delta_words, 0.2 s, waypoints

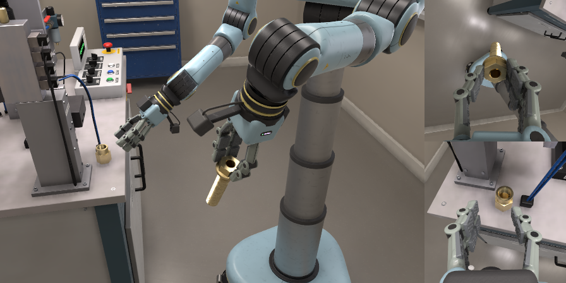R -257 555 895, -75 57 -34, -42 -2 91, 49. L 30 364 508, -24 92 29, -41 -37 83, 32. Camera 1471, 0 53 85, 100 0 0

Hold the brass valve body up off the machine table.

R left 9 down 6 away 10 tipnear 1 cw 5 L up 1 tipaway 0 close 32
